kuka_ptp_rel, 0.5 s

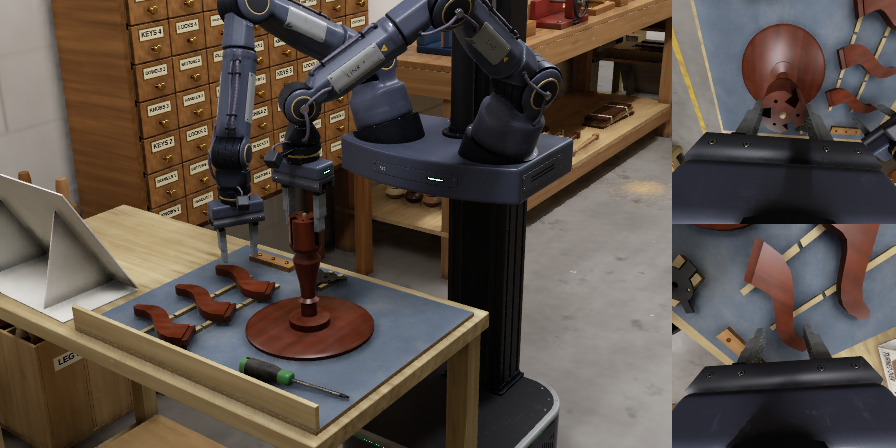R joints 8 57 -4 97 -37 27 -38, 473 -246 82, 0 0 -100, 87 -49 -1, 55. L joints -19 59 5 74 -27 58 39, 543 4 234, 0 0 -100, 0 -100 0, 57. Torso joints 577. Base. Camera 1725 1027 848, -72 -58 -37, -62 79 -3

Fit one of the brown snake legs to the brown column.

R: PTP_REL {A1 -0.01, A2 -0.01, A3 -0.02, A4 0.05, A5 -0.02, A6 -0.05, A7 0.03}
L: PTP_REL {A1 1.63, A2 -0.62, A3 3.33, A4 -0.23, A5 -2.59, A6 1.90, A7 -13.98}
L: GRIP(47.1)
